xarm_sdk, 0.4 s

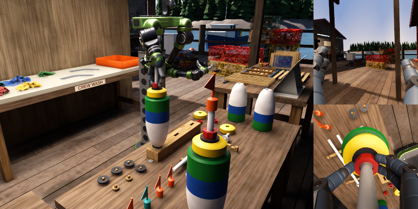R 532 -758 421, -1 0 -100, -94 33 1, 32, tips 0 -25 144, 12 24 146, -12 25 146. L 178 440 312, -39 84 38, 88 46 -12, 126, tips 0 75 145, 12 -74 147, -12 -74 147. Base. Camera 1255 -1664 726, -59 73 -34, 78 62 -1
right.set_servo_cartesian([532.4, -758.2, 421.0, 179.6, 0.1, -109.2])
right.set_gripper_position(216)
right.move_thumb(0.0, -24.8, 144.2)
right.move_index(11.5, 23.7, 145.9)
right.move_middle(-11.5, 25.2, 146.0)
left.set_servo_cartesian([178.0, 439.8, 311.7, -17.7, -66.4, -45.8])
left.set_gripper_position(850)
left.move_thumb(0.0, 75.1, 145.4)
left.move_index(11.5, -74.1, 146.5)
left.move_middle(-11.5, -74.1, 146.5)
base.move(0.0, 0.0, 0.0)

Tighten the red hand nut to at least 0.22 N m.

right.set_servo_cartesian([533.8, -758.4, 420.7, 180.2, -0.2, -125.2])
right.set_gripper_position(115)
right.move_thumb(0.0, -12.0, 140.3)
right.move_index(11.5, 14.2, 143.7)
right.move_middle(-11.5, 13.5, 143.0)
left.set_servo_cartesian([178.2, 439.5, 311.9, -17.6, -66.4, -45.9])
